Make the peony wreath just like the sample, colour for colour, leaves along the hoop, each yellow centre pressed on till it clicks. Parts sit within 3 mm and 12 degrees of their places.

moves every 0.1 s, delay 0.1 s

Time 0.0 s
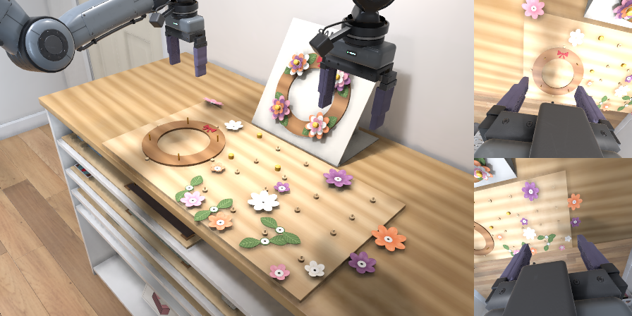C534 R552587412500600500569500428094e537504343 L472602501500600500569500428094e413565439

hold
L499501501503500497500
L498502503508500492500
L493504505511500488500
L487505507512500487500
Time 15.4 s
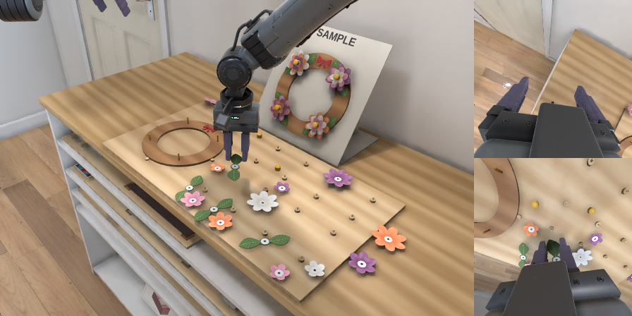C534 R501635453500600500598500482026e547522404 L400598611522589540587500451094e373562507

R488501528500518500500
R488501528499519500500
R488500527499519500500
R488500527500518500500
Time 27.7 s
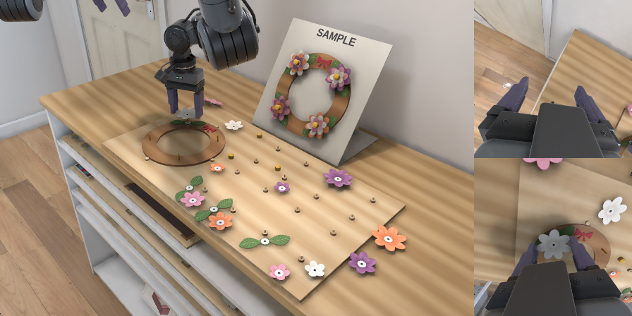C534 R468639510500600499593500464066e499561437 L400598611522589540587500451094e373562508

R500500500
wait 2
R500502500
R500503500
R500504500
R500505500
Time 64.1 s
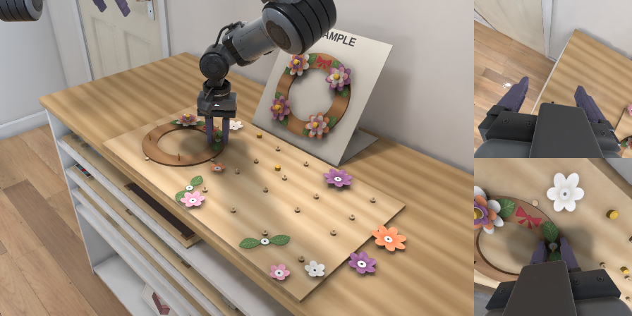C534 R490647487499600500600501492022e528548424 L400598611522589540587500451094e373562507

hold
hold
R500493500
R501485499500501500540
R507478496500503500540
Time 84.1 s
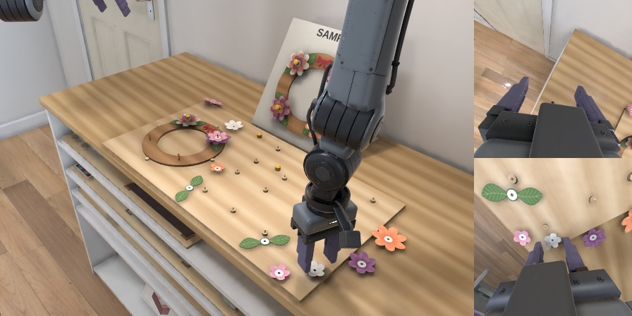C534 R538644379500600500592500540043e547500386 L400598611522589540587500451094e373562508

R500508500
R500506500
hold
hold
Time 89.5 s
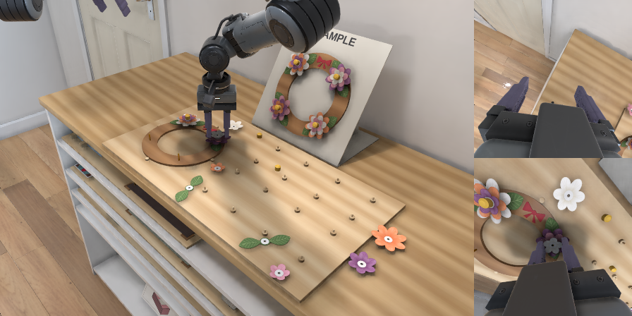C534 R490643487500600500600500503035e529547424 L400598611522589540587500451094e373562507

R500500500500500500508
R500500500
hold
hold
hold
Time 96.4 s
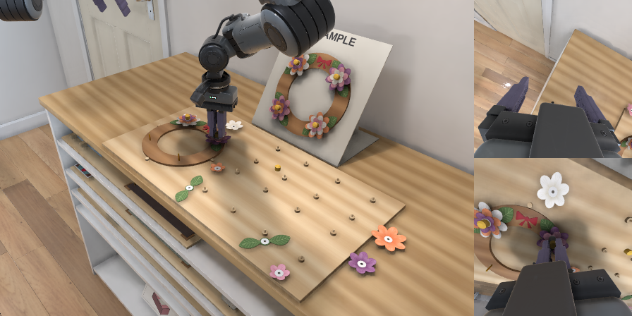C534 R490642486500600500596500472013e527548422 L400598611522589539587500451094e373562507

hold
hold
R500502500
R500500500500501500514
R500500500500501500508
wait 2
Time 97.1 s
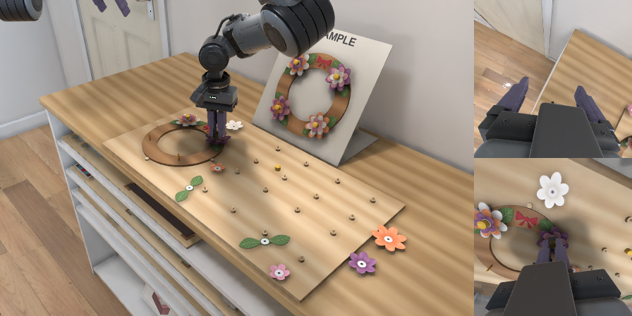C534 R490642486500600500596500472018e527548422 L400598611522589539587500451094e373562507

hold
hold
hold
hold
R499493497500501500504
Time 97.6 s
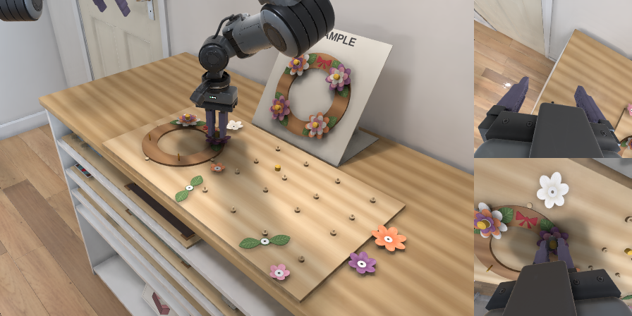C534 R490642486500600500596500472021e527548422 L400598611522589540587500451094e373562507

R498487492
R495487482500502500500
R492489472500504500500
R490492463500504500500e508489474
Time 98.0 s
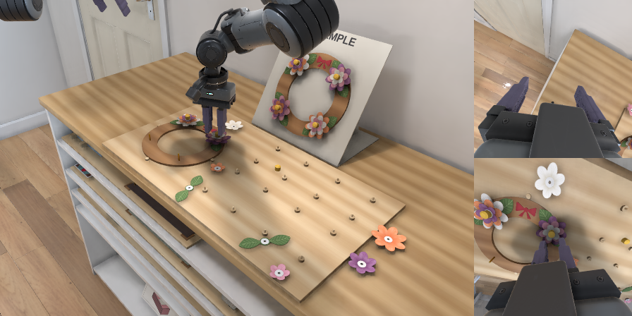C534 R488636479500600500595500468025e528546416 L400598611522589539587500451094e373562508

R489496460500503500500e510485473
R488499458500503500500e509483472
R487500458500504500500e509481473
R488501458500504500500e510480476
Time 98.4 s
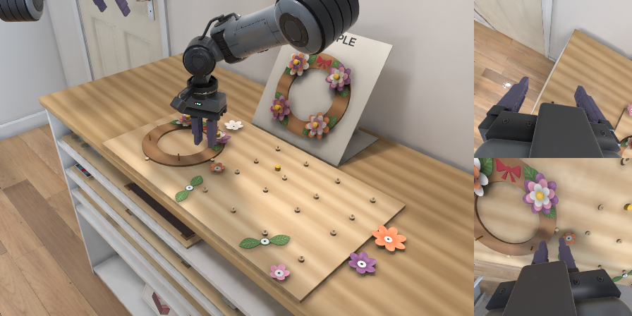C534 R482635460500600500593500463025e532539403 L400598611522589539587500451094e373562508

R489501458500504500500
R489504460500504500500
R489507464501503500500
R492510474501503500500
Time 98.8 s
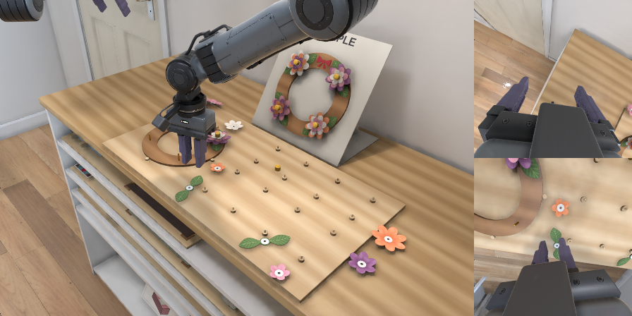C534 R477637443500600500591500458025e535532396 L400598611522589539587500451094e373562508

R497512484500503500500
R498510494500502500500
R499507498
hold
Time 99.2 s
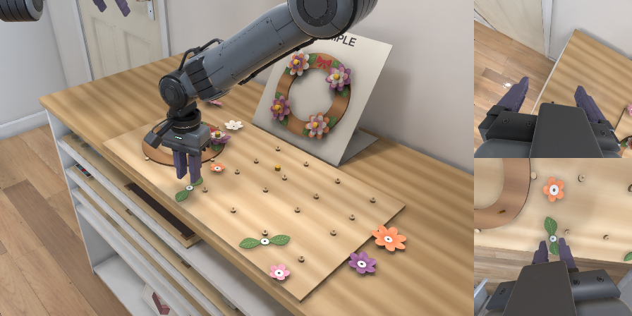C534 R476641438500600500589500455025e534532395 L400598611522589539587500451094e373562508

R500501500
hold
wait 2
R500507500
R499513500
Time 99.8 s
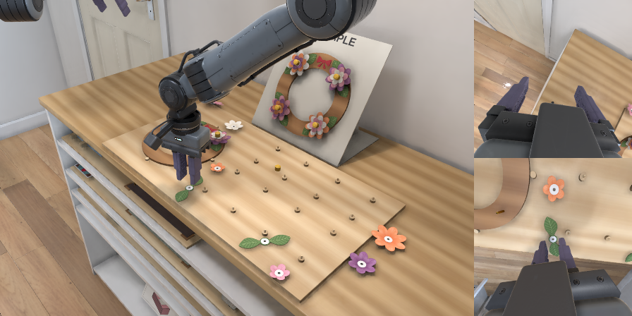C534 R476642438500600500589500455025e534533395 L400598611522589539587500451094e373562508

R499513500
R500511500
R500508500
R500505500
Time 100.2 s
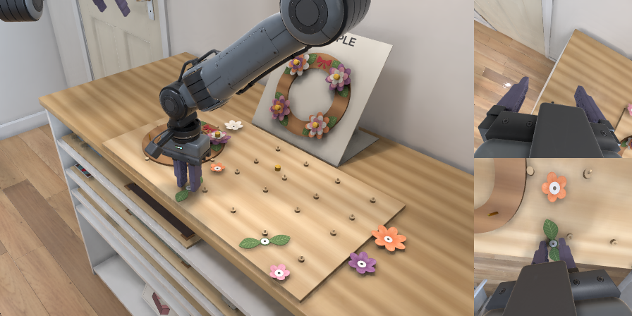C534 R476647438500600500589500455025e532535396 L400598611522589540587500451094e373562508

R501503499
hold
hold
R500500500500501500487
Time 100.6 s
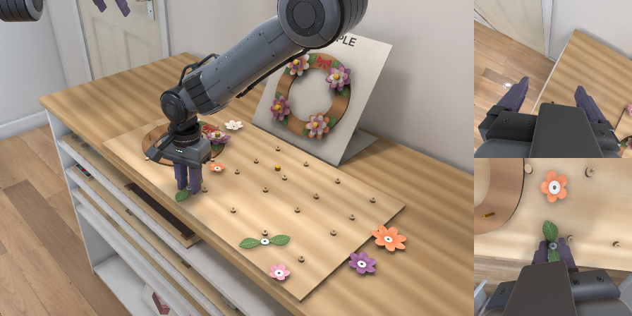C534 R476648438500600500589500455025e531536396 L400598611522589540587500451094e373562508

hold
hold
hold
hold
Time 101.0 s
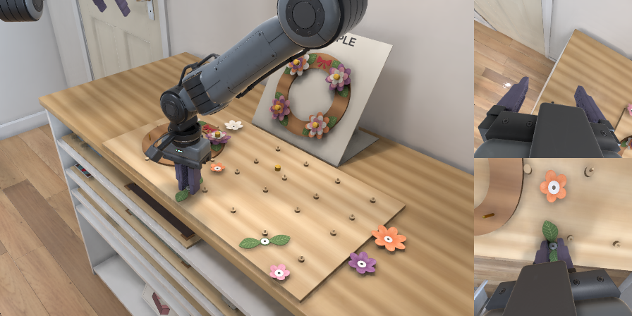C534 R476649438500600500589500454015e531536396 L400598611522589540587500451094e373562508

hold
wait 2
R500492500
R499484501500499500500e507493500
R497478506500498500500e508493502
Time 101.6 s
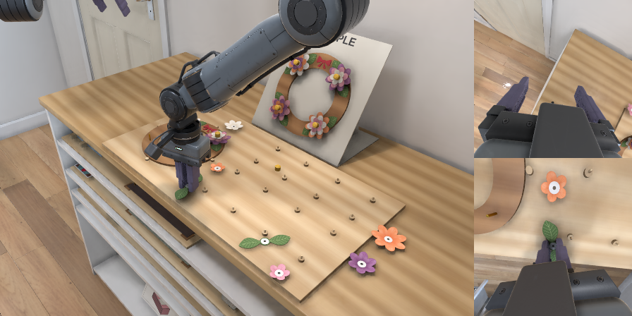C534 R476645438500600500589500455015e533534396 L400598611522589539587500451094e373562508

R492474514500496500500
R484478525500494500500
R478485535500493500500
R475493540500493500500
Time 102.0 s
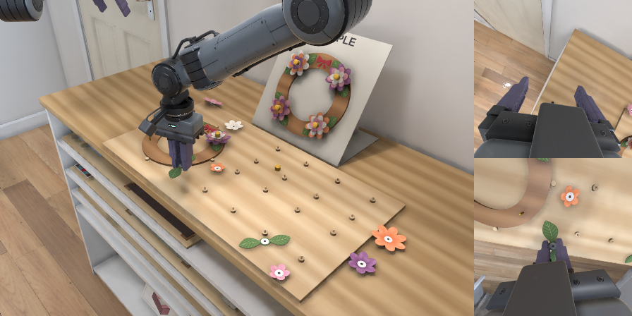C534 R469636449500600500593500462015e531538398 L400598611522589539587500451094e373562507

R474498541500493500500
R473500541500493500500
R474500541500492500500
R474500541500492500500
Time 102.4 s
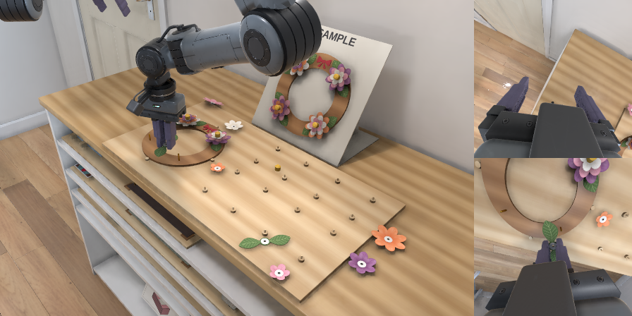C534 R458635467500600500596500473015e514552406 L400598611522589540587500451094e373562507

R475500540500493500500
R477502537500493499500
R480504533500493499500
R485507525500493500500
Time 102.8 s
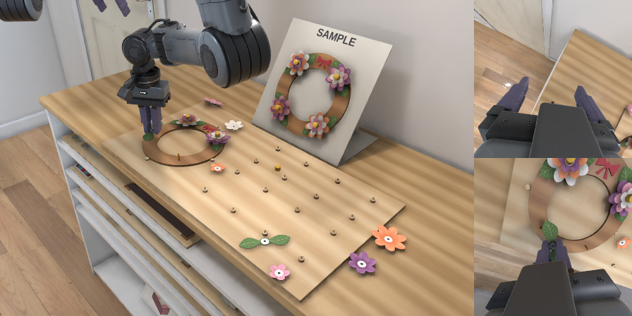C534 R448636484501600500599499484015e499560417 L400598611522589540587500451094e373562507

R491510515500493500500e497504524
R496510506500495500500e504501517
R500507502500497500500e505500508
R500504499
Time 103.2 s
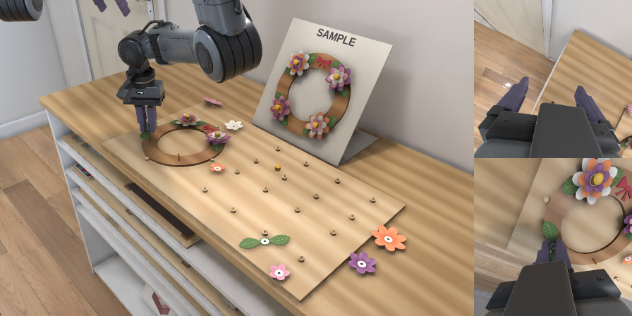C534 R445640488501600500600499492015e499561425 L400598611522589540587500451094e373562508

hold
R500501500
hold
hold
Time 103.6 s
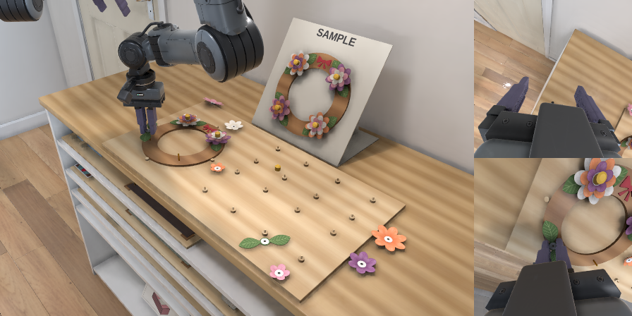C534 R445641488501600500600499492015e500561425 L400598611522589540587500451094e373562508

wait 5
R500502500
R500505500500501501500
R500506500
R500505500
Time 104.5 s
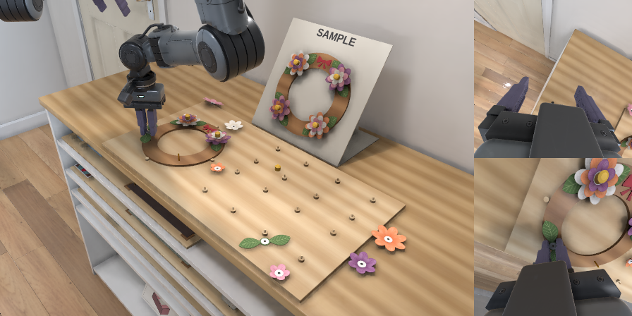C534 R445642488500600500600500491015e500561426 L400598611522589540587500451094e373562508

R500505501
R500506500
R499505500
R500505500
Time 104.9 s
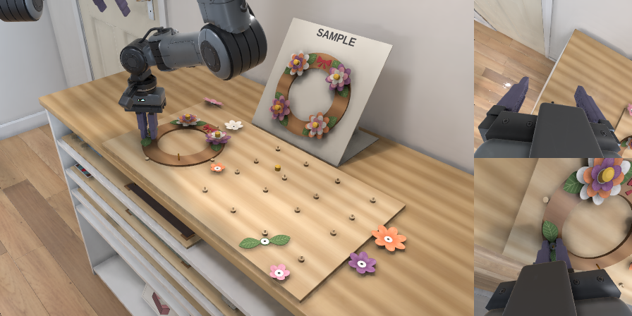C534 R445645488500600500600500491015e501561427 L400598611522589540587500451094e373562508

R500505500
R500505500500500500514
R500503500500500500507
R500501500
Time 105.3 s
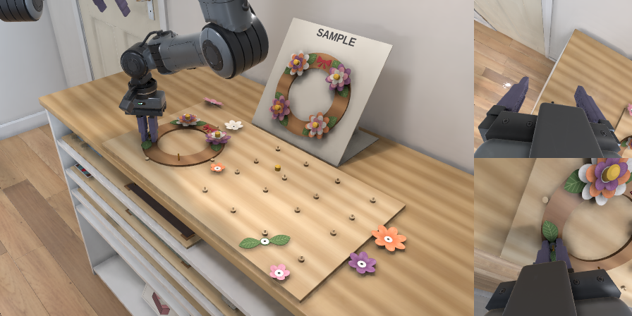C534 R445647488500600500600500491015e502561429 L400598611522589540587500451094e373562508

hold
hold
hold
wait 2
R500493500
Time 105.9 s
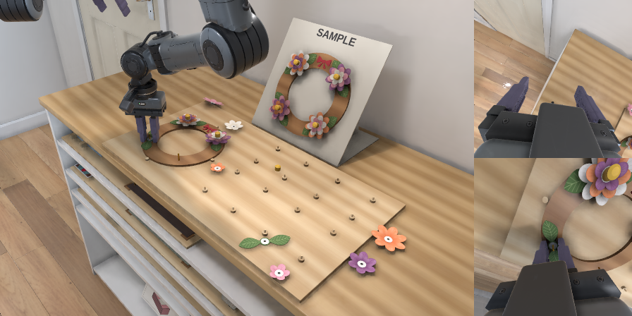C534 R445647488500600500600500491022e502561429 L400598611522589540587500451094e373562508

R500485501500500500540
R503478506499502501540
R509475514498506502540
R518482527497509502540
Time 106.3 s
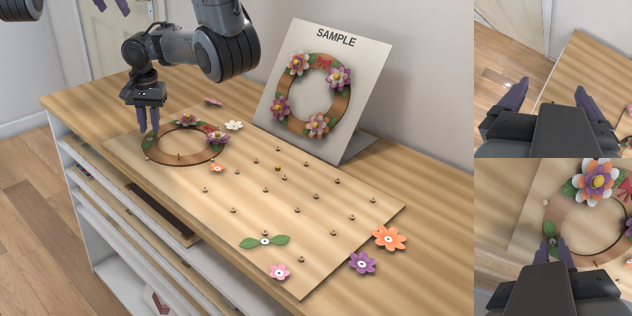C534 R447638491498600499599502487022e494562423 L400598611522589539587500451094e373562508

R526490537496510503540
R530495542496510503540
R530499542496511503529e475502538
R530500544495511502500e485499546
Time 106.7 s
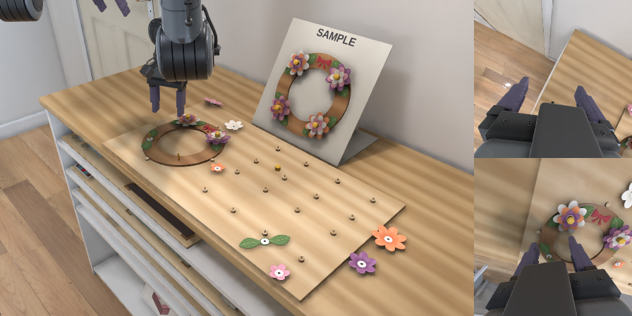C534 R460635508492599493595506471075e479564432 L400598611522589539587500451094e373562508

R530499544495511502500e492496547
R529499543495511503500
R530499543495511502500
R530499543496511502500
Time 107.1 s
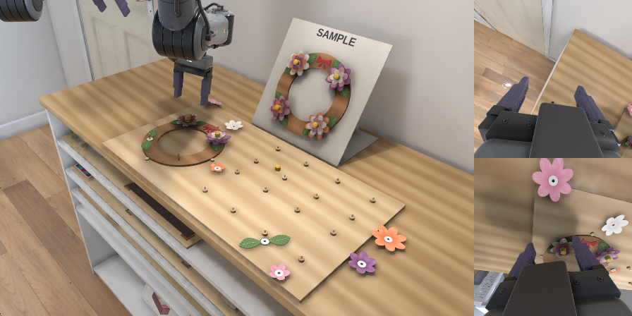C534 R473635527486598487589507455075e478561454 L400598611522589540587500451094e373562507

R529500542496511502500
R526504538495510502500
R521507532495510501500
R513512520495510501500
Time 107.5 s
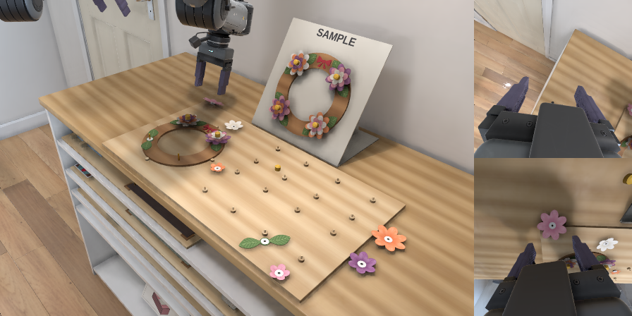C534 R484637544480596482580505440075e488551475 L400598611522589540587500451094e373562507

R506514509496508501500
R501512502498505501500
R500507500499503500500
R499504499
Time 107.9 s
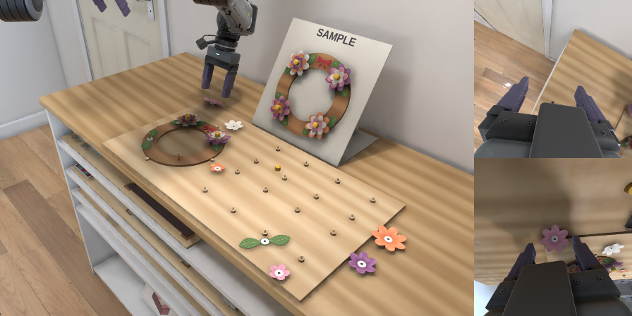C534 R486642546477595479574503433075e491546482 L400598611522589540587500451094e373562508

hold
hold
hold
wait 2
R499505497
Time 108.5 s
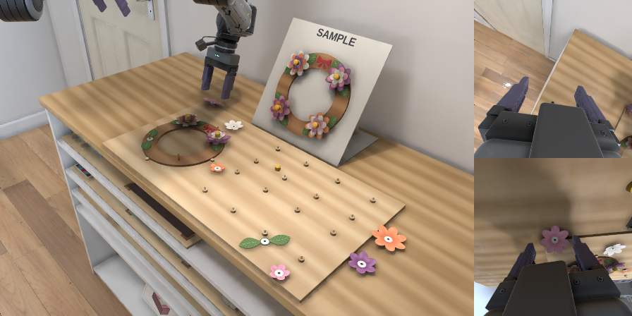C534 R485642546477595479574503433075e491546482 L400598611522589539587500451094e373562508

R497511494501499500500
R496513494
R497511497
R499507500
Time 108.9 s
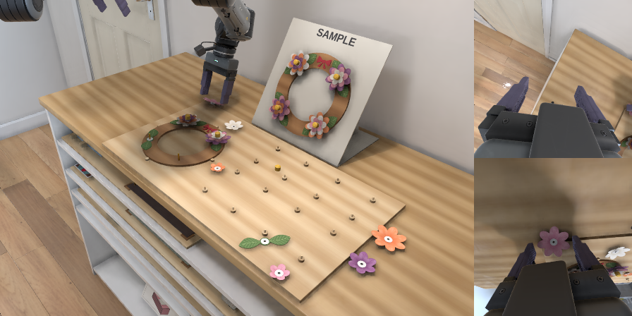C534 R484646544478595480575504434075e491546482 L400598611522589539587500451094e373562508

R499504499
R499502499
R500501500
hold
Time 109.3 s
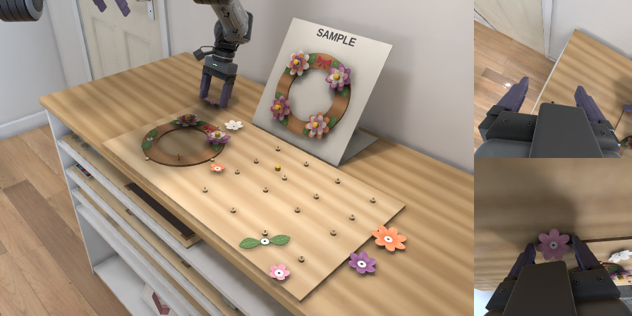C534 R484648544478595480575504434075e491546483 L400598611522589539587500451094e373562508

R500500501500500500488
hold
hold
hold
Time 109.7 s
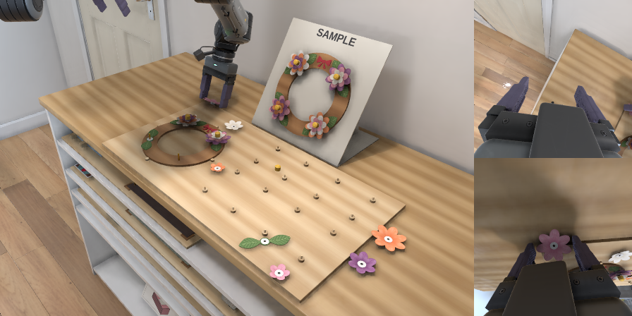C534 R484648544478595480575504434070e491545483 L400598611522589540587500451094e373562508

hold
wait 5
R500500499
hold
hold
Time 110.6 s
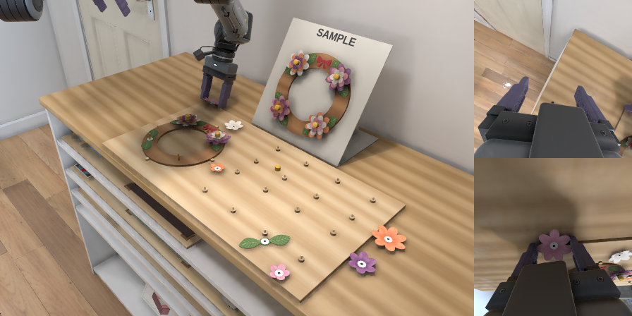C534 R484648544478595480575504434066e491546483 L400598611522589540587500451094e373562508

hold
R500493500
R499485499
R496478495502499500500
R492474488504497499500
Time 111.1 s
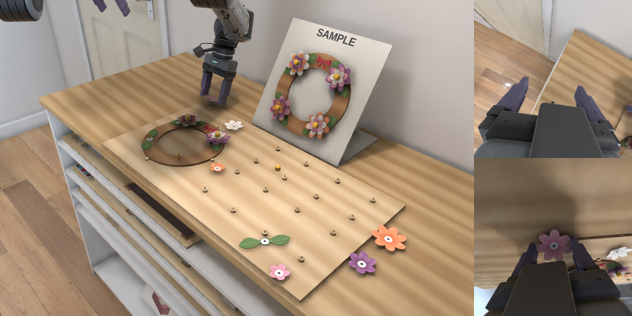C534 R483643544478596481575504434066e489550477 L400598611522589540587500451094e373562508

R484478475505496497500e478524458
R477486466505495496500e474523451
R474494461506495496500e476520448
R473498459506495496500
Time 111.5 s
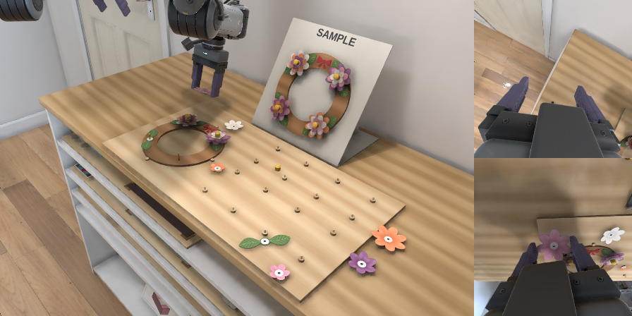C534 R476635532483598488579506439066e478560455 L400598611522589539587500451094e373562508

R473500459506494496500
R471501460506494496500
R471501460505494496500
R472501460505494496500
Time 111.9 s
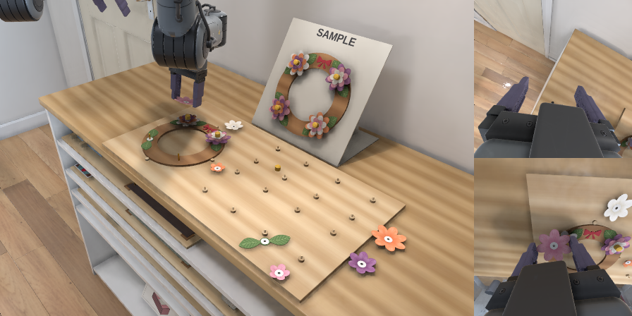C534 R463635514491600496585505447066e480564432 L400598611522589539587500451094e373562508

R472501461506494496500
R472501461506494496500
R475502464505495496500
R478504469505495497500
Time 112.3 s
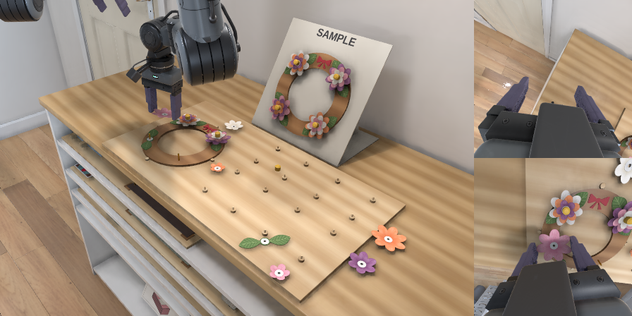C534 R451635497498600504589503455066e497561421 L400598611522589539587500451094e373562508

R484507477505494497500
R490509485504495496500
R495509492503496497500
R498508497502497498500
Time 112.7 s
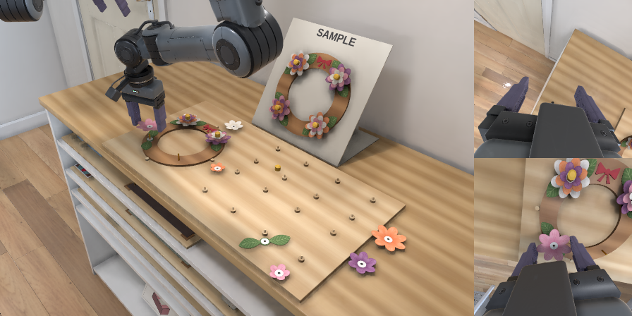C534 R445638488504599511593501462066e510558429 L400598611522589540587500451094e373562508

R501505500
hold
hold
hold
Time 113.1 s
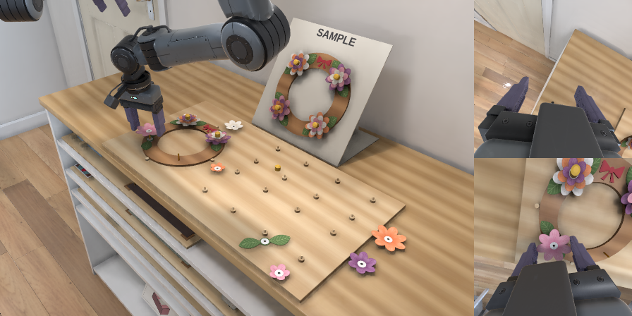C534 R445640488505599513593500464066e511558430 L400598611522589540587500451094e373562508

R500501500
R500502500
R500504501
R500505501e503498508
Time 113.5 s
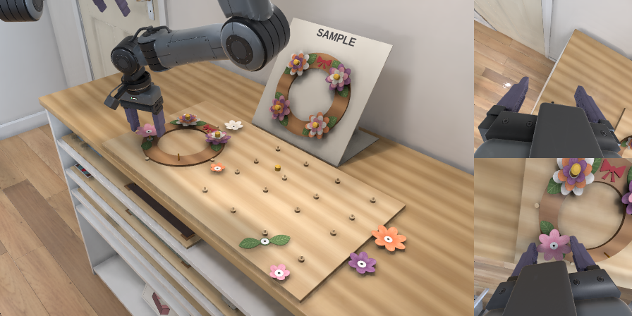C534 R445641488505599512593500464066e511558431 L400598611522589539587500451094e373562508

R501505500e504498508
R501506500e502499504
R500506499500500500500e500500502
R500505500e500500502
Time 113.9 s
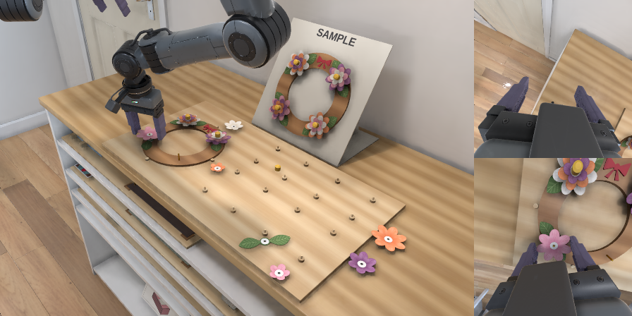C534 R445643488505599513593500464066e511557433 L400598611522589540587500451094e373562508

R500505500e500500502
R500504500500500500508e500500502
R500502500e500500501
hold
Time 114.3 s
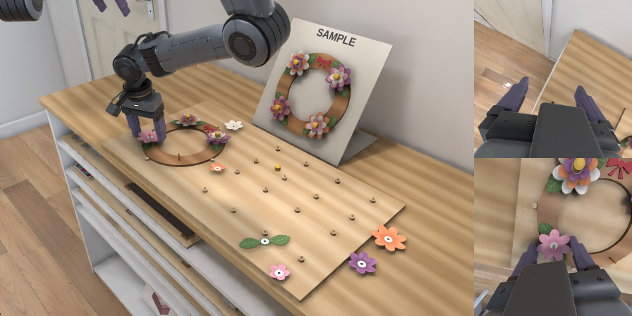C534 R445645488505599513593500464067e511557434 L400598611522589540587500451094e373562508

hold
hold
hold
R499493500
R501485499500499500482
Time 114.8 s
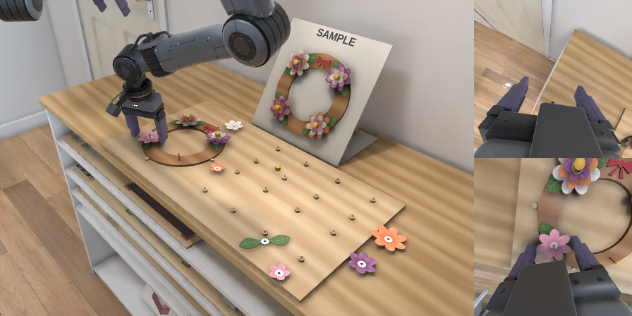C534 R445644488505599513593500464074e511557434 L400598611522589540587500451094e373562508

R508481493500497500500
R517480485499496499500
R527485476499494499500
R535493469499491499500
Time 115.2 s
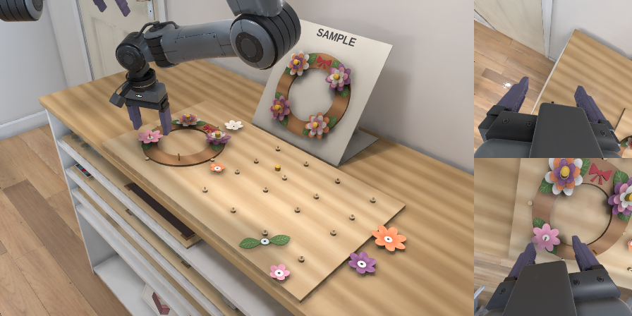C534 R452636482505599512595499470074e518554425 L400598611522589539587500451094e373562508

R540497466498490499500
R540499466498491500500
R538501466498491500500e538467489
R539501466498491499500e535466490
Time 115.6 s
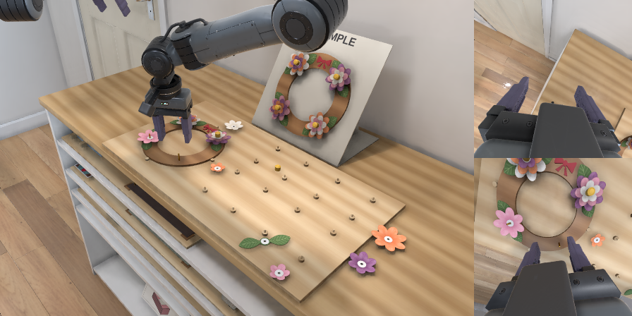C534 R469635466504599510599498485056e535541418 L400598611522589539587500451094e373562508

R539500466499491499500e531465486
R539500465499491500500
R539500466498491500500
R539501466498491500500
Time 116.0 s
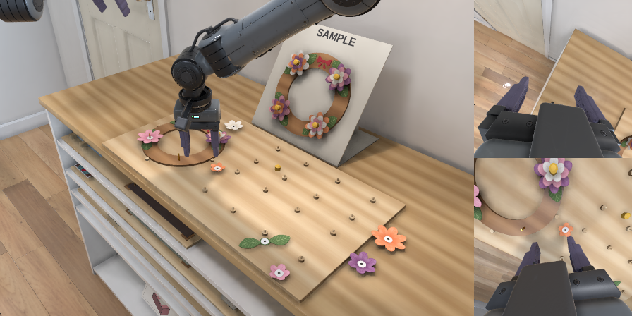C534 R487635451503600509600497499056e547525411 L400598611522589539587500451094e373563508

R539501465499491500500
R539500465499491499500
R539500466498491499500
R539500466498491500500
